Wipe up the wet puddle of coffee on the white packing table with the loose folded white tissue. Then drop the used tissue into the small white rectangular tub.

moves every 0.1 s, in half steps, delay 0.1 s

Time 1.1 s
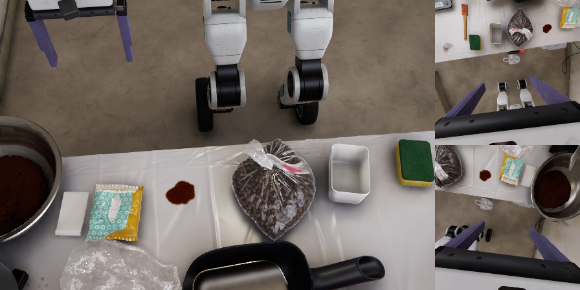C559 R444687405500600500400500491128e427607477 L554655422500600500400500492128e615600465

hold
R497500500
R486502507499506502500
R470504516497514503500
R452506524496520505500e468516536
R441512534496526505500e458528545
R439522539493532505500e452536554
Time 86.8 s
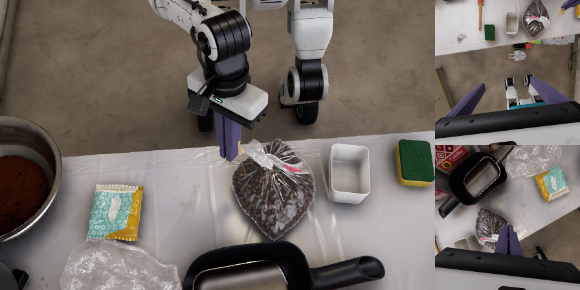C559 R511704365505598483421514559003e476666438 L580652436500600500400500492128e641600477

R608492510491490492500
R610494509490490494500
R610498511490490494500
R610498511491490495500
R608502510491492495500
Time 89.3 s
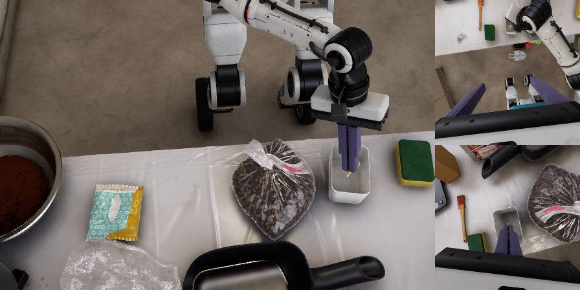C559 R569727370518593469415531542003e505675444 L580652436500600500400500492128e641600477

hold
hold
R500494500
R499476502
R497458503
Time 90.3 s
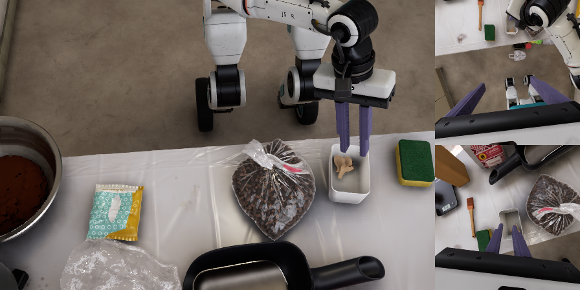C559 R568711372519593469415531542026e504671442 L580652436500600500400500492128e641600477

R491436513500500500534
R494454510
R496470507
hold
hold
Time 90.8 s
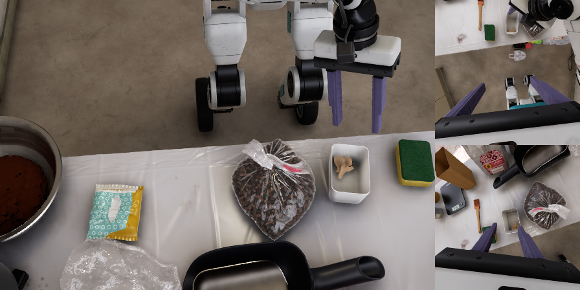C559 R566696375518593469415531542060e502665441 L580652436500600500400500492128e641600477

R500500500
hold
hold
hold
hold
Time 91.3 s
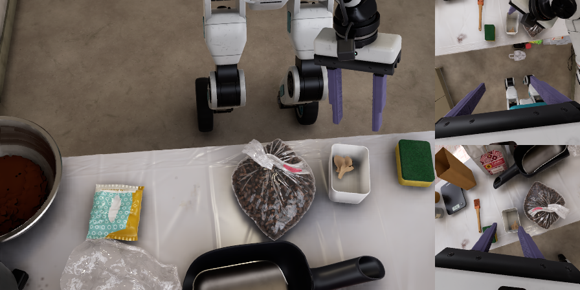C559 R565695375518593469415531542060e503665440 L580652436500600500400500492128e641600477

hold
hold
hold
hold
hold
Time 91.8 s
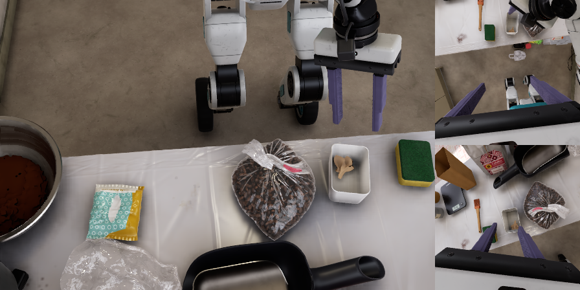C559 R565695375518593469415531542060e503665440 L580652436500600500400500492128e641600477

hold
hold
hold
hold
hold
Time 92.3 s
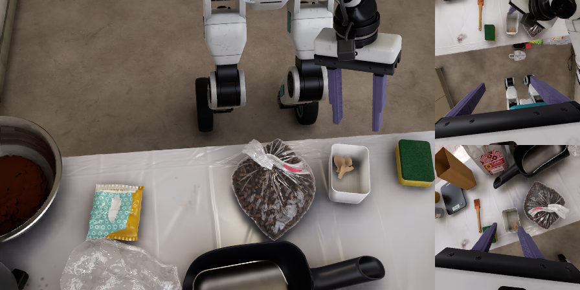C559 R566695375518593469415531542060e503665440 L580652436500600500400500492128e641600477

done
